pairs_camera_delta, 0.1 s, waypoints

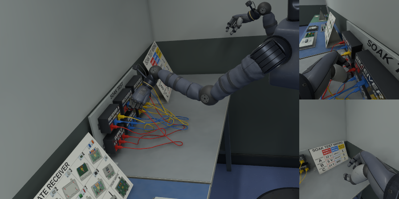R 461 -394 1988, -54 80 26, -42 -52 74, 13, tips 15 27 125, 15 67 125, 6 44 74, -10 40 66, -21 39 59. L -97 43 1760, -41 71 58, 35 -46 81, 1, tips 17 -35 125, 16 -57 126, 6 -45 62, -10 -43 56, -22 -42 50. Base. Camera 953, -15 -89 -43

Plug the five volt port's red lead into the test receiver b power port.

R: position x=+0 y=+0 z=-1 grip=+1 thumb thumb_x=+0 thumb_y=+0 thumb_z=+0 index index_x=+0 index_y=+0 index_z=+0 middle middle_x=+0 middle_y=+0 middle_z=+0 ring ring_x=+0 ring_y=+0 ring_z=+0 little little_x=+0 little_y=+0 little_z=+0 | L: position x=-3 y=-1 z=+1 rotation rx=+0.1 ry=-0.8 rz=+0.2 grip=-1 thumb thumb_x=-1 thumb_y=-12 thumb_z=-4 index index_x=+2 index_y=+14 index_z=-5 middle middle_x=+0 middle_y=+0 middle_z=+0 ring ring_x=+0 ring_y=+0 ring_z=+0 little little_x=+0 little_y=+0 little_z=+0
